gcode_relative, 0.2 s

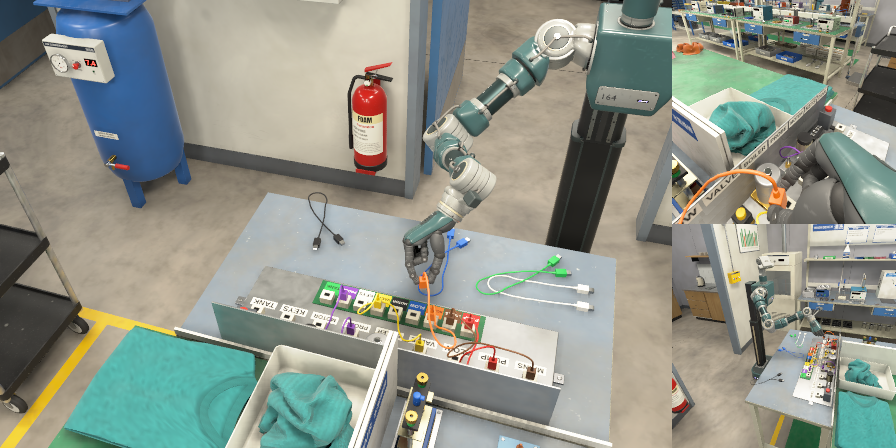R 697 -337 1030, 53 18 -83, 32 -95 0, 4, tips 15 33 124, 15 61 125, 7 45 63, -10 43 56, -22 42 51. Base. Camera 1567 -176 2003, -68 -27 -68, -32 94 -5

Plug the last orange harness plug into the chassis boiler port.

G91 G1 X7.2 Y-27.1 Z-50.3 A0.9 B-2.6 C-8.4 S0.0
